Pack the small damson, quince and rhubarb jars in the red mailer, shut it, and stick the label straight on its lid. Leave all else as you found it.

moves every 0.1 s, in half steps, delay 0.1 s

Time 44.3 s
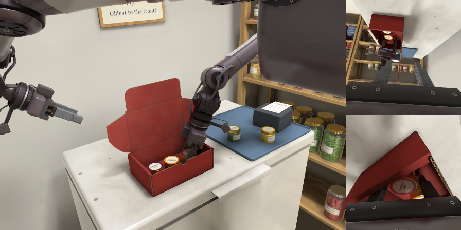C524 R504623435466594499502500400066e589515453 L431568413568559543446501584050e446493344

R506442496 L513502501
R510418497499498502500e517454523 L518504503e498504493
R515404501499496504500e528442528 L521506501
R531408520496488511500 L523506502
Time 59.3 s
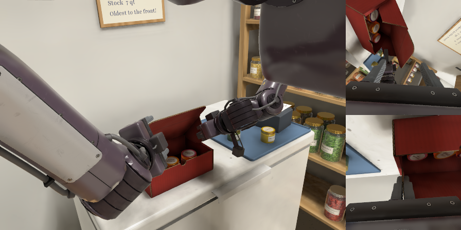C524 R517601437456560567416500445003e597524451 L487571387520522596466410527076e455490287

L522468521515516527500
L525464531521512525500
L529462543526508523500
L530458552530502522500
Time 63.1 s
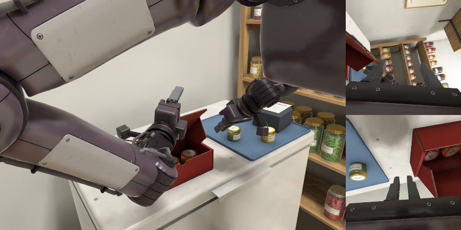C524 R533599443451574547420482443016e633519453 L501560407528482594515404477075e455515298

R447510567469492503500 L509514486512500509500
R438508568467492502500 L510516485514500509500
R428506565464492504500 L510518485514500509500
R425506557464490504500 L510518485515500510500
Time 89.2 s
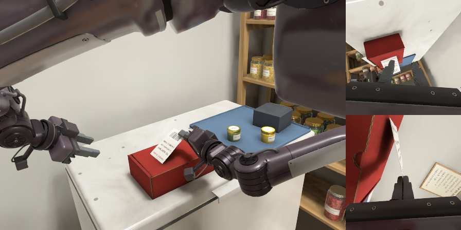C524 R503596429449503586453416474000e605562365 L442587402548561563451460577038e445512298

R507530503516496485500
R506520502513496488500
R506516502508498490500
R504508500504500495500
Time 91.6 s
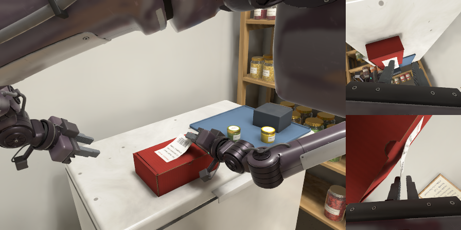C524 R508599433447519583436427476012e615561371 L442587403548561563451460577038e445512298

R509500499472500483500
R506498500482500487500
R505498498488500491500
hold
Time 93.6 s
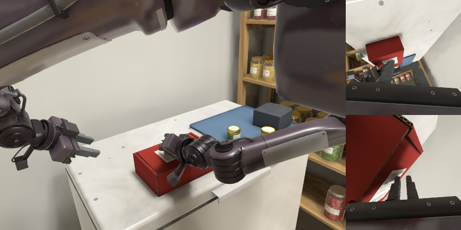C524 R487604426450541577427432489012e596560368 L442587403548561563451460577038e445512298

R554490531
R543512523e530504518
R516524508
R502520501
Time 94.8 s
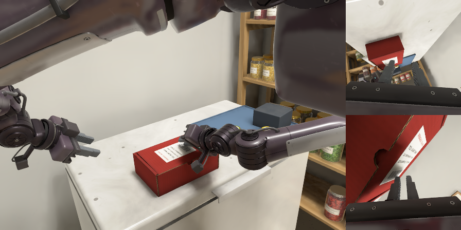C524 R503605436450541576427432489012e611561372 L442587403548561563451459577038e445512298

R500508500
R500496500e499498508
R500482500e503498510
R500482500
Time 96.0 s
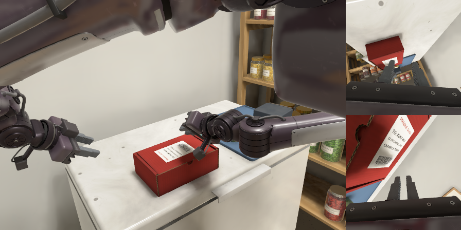C524 R506589434450541576427432489023e617561373 L442587403548561563451460577038e445512298

R563436481e554494505
R553452484
R538466489
R519484494
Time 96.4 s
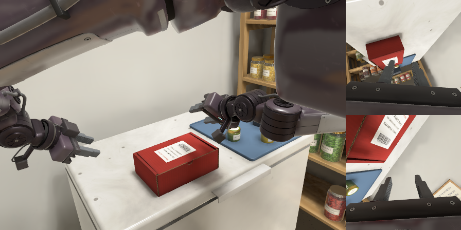C524 R517578431450541576427432489050e627559373 L442587402548561563451460577038e445512298

R507496498
hold
hold
hold
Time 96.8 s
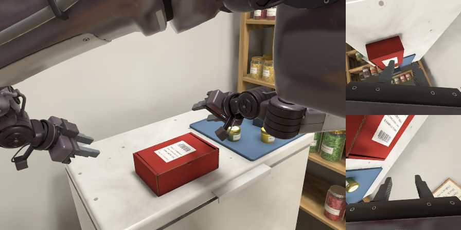C524 R518578431450541576427432489050e628559373 L442587403548561563451460577038e445512298

hold
hold
hold
hold
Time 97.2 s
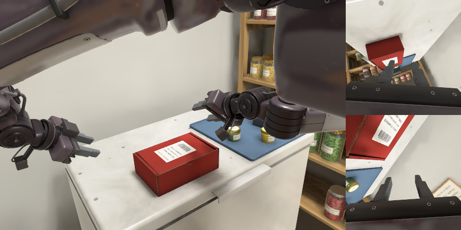C524 R518578431450541577427432489050e628559373 L442587402548561563451460577038e445512298

hold
hold
hold
hold
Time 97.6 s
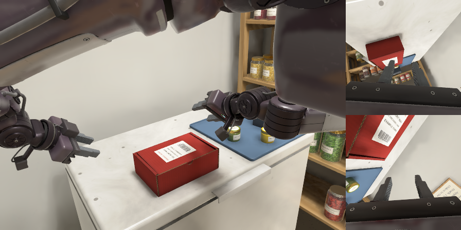C524 R518578431450541577427432489050e628559373 L442587402548561563451460577038e445512298

done
